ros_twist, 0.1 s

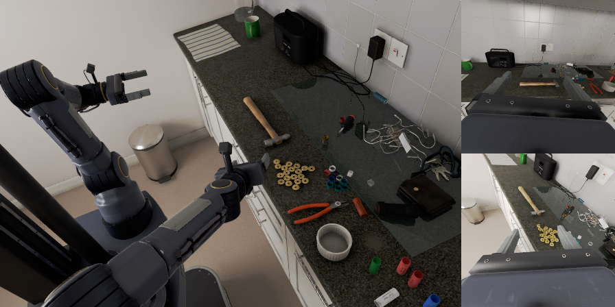R 458 -19 223, 52 71 -47, 85 -45 26, 80. L 271 410 301, 99 -9 -7, -10 -100 -2, 110. Camera 307 -558 844, 13 68 -72, 92 -35 -17

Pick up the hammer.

right_twist: {linear: {x: 0.094, y: 0.125, z: -0.051}, angular: {x: -0.03, y: 0.25, z: 0.29}}
right_gripper: {position: 0.076}
left_twist: {linear: {x: 0.000, y: -0.001, z: 0.000}, angular: {x: 0.00, y: 0.00, z: 0.00}}
left_gripper: {position: 0.110}
